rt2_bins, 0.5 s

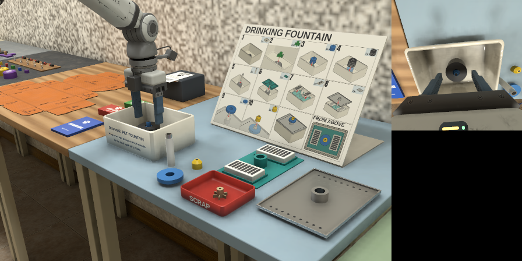R 635 251 77, -1 0 -100, 19 -98 -1, 72. Camera 150 -690 444, 52 77 -37, 82 -57 -6

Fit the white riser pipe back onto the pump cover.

0 115 62 154 128 128 128 185
